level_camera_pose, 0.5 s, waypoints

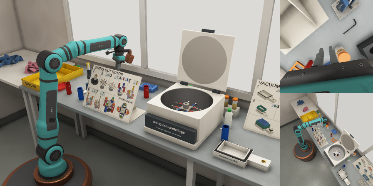R -187 766 1955, -13 99 -8, -49 1 87, 18. Base. Camera 1773, -1 44 90, 100 3 0
R453691739487599492451501587018 B500500500

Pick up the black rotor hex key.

R434694753493595470402500520018
